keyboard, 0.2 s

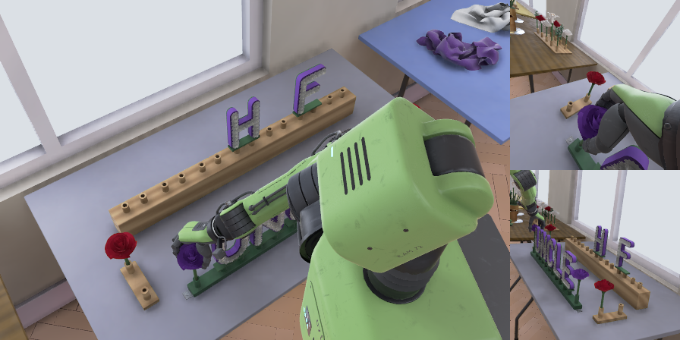R -151 1117 591, -11 98 -18, -89 -2 45, 53, tips 15 13 124, 21 82 125, 4 79 125, -13 76 121. Base. Camera 2055, 1 79 62, 100 -1 0

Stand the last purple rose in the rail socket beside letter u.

> f3 x3
